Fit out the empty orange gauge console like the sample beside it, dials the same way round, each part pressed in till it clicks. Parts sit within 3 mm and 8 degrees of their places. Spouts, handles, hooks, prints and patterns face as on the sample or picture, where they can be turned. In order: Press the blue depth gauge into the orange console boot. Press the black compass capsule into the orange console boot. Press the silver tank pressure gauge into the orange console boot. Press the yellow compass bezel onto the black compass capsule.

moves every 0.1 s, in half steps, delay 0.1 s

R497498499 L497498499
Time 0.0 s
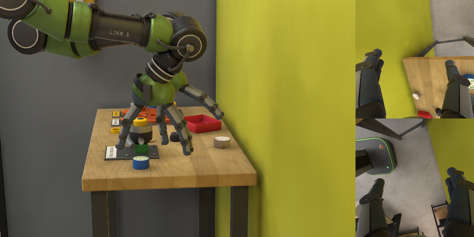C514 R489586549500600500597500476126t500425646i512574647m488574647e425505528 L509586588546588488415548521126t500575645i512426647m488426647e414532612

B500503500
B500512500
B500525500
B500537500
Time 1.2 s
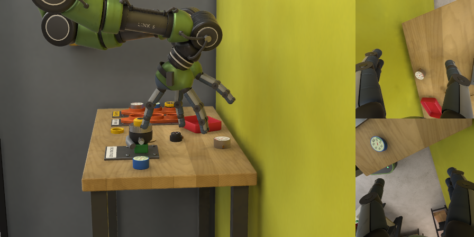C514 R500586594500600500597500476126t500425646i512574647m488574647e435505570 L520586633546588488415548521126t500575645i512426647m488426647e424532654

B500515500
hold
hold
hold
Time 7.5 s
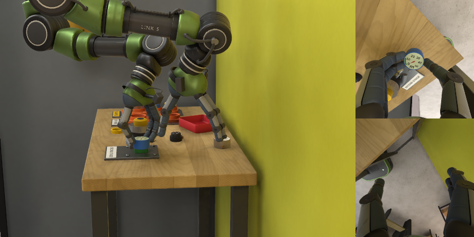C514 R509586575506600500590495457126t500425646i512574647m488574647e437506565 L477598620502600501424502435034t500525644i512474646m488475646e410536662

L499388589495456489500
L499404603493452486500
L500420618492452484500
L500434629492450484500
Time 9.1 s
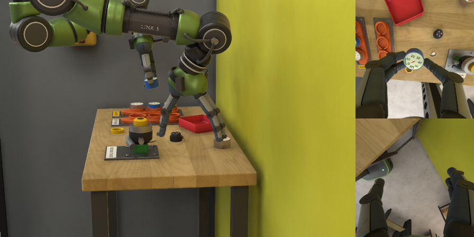C514 R509586575506600500590495457126t500425646i512574647m488574647e437506565 L480576701517598507505507400034t500525644i512474646m488475646e396538671

L506562641496478520500
L506572635491482522500
L504586623490480520500
L502594606492478515500
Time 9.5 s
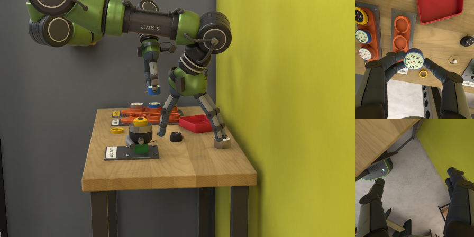C514 R509586575506600500590494457126t500425646i512574647m488574647e437506565 L481588726505600505518504402034t500525644i512474646m488475646e408536682

L501590575495478509500
L499576547499482503500
L497550521500488500500
hold
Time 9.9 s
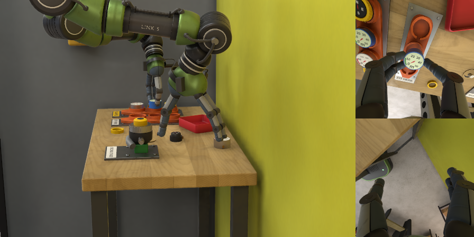C514 R509586575506600500590494457126t500425646i512574647m488574647e437506565 L482602739499600502529502404034t500525644i512474646m488475646e417532693

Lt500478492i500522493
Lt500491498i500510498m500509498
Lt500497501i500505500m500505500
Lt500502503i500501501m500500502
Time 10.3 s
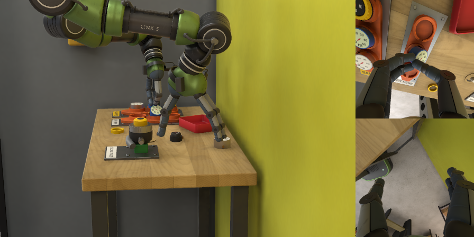C514 R508586575506600500590495457126t500425646i512574647m488574647e437506564 L482604739499600502531502405000t500503637i512493641m488493641e417532694

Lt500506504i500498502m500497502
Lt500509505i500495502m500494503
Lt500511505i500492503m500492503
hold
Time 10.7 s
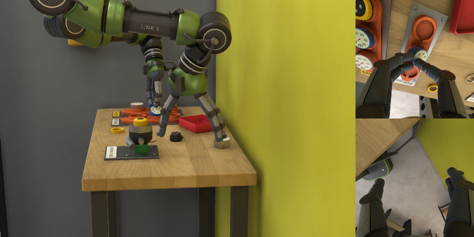C514 R509586575506600500590495457126t500425646i512574647m488574647e437506565 L482604739499600502531502405003t500509642i512490644m488490644e417532694

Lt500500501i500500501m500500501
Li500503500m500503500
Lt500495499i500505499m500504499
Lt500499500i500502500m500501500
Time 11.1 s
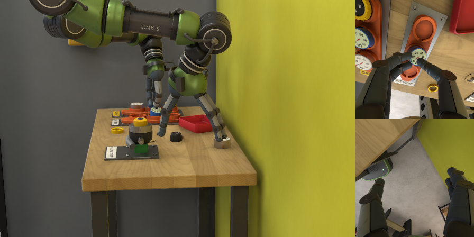C514 R509586575506600500590495457126t500425646i512574647m488574647e437506565 L482604739499600502531502405008t500512644i512486646m488488645e417532694

hold
hold
L496492497t500504501i500499500m500497501
L497482499t500514502i500490501m500488501
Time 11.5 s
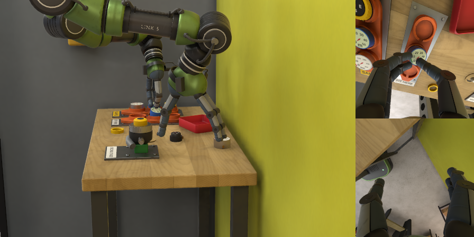C514 R509586575506600500590495457126t500425646i512574647m488574647e437506565 L482604739499600502531502405007t500511644i512486646m488488645e417532694

L497480499t500523502i500483501m500479501
Lt500523501i500479500m500478500
Lt500515500i500484500m500485500
hold
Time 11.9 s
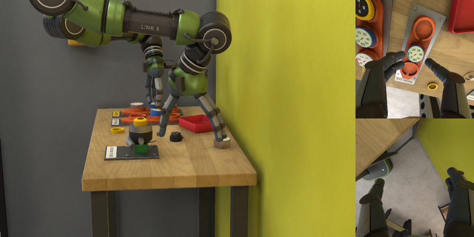C514 R509586575506600500590495457126t500425646i512574647m488574647e437506565 L482602739499600502531502405047t500533646i512470647m488468646e417532693

Li500496500
hold
hold
hold
hold
L496496497
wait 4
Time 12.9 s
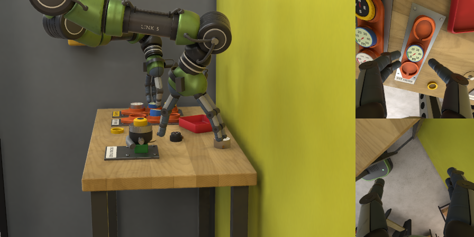C514 R509586575506600500590495457126t500425646i512574647m488574647e437506565 L481602739499600502531502405057t500537645i512464647m488464646e417532693

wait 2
L503502501490500507500t500499500i500501500m500501500
L507508505482500513500t500493499i500506499m500505499
L511510508475500517500t500497500i500503500m500503500
L511514508473500518500t500494499i500505499m500505499
L504520505479500512500t500486497i500511498m500512498
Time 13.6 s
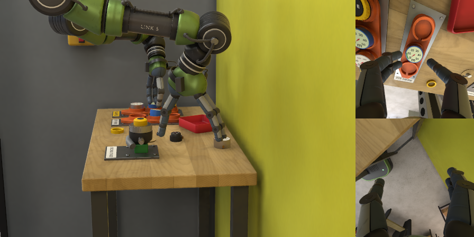C514 R508586575506600500590494457126t500425646i512574647m488574647e437506565 L482603740494600495531497405049t500533645i512467646m488467646e422529699

L499528498t500497500i500502500m500502500
L493530495495500503500t500503501i500499501m500498501
L492524493
L495514494m500497501
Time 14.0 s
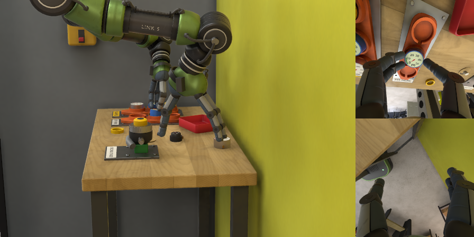C514 R509586575506600500590495457126t500425646i512574647m488574647e437506565 L483606740488598486531490405036t500526644i512473645m488473645e428524706

L496506497
hold
hold
hold
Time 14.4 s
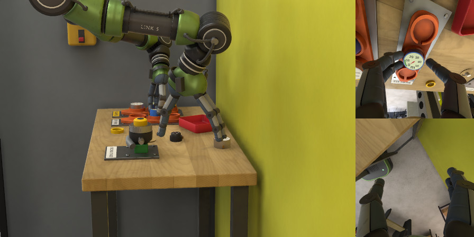C514 R509586575506600500590495457126t500425646i512574647m488574647e437506564 L483609739488598485531490405046t500532645i512469647m488469647e428523706

hold
Lt500496500i500504500m500504500
Li500505500m500505500
Lt500495500i500505500m500505500
Lt500496500i500505500m500505500
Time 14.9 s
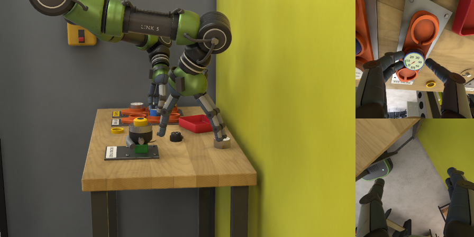C514 R509586575506600500590495457126t500425646i512574647m488574647e437506564 L483609739488598485531490405042t500530645i512472647m488471647e428523706

Lt500501500i500501500m500505500
Lt500499500m500501500
Lt500490497i500508498m500507498
Lt500480494i500514496m500513496
Lt500478492i500517495m500516495
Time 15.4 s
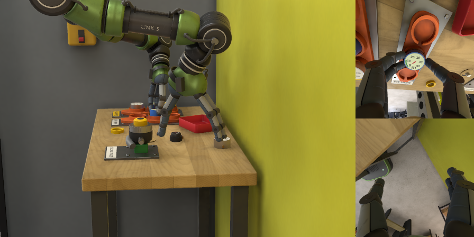C514 R509586575506600500590495457126t500425646i512574647m488574647e437506565 L483609740488598485531490405037t500528645i512474647m488474647e428523706

Lt500480493i500518495m500517495
hold
hold
L498488496502500499500
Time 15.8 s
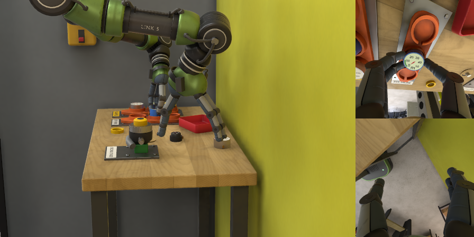C514 R509586575506600500590494457126t500425646i512574647m488574647e437506564 L483609739488598485531490405035t500525644i512473647m488474647e428523706

L498478496504502498500
L497470495510510493500
L495468494516516488500
L491472491520520486500
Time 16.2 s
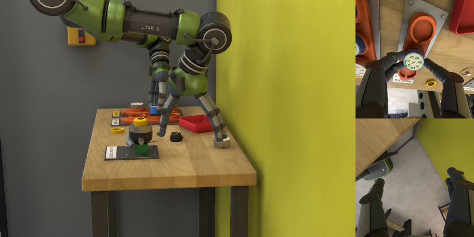C514 R509586575506600500590495457126t500425646i512574647m488574647e437506564 L483606739490599489528492404034t500525644i512474647m488474647e427525704

L491478491522522485500t500480493i500519494m500518494
L494488492518520487500
L495496494513514489500t500479493m500519494
L496500497508508494500
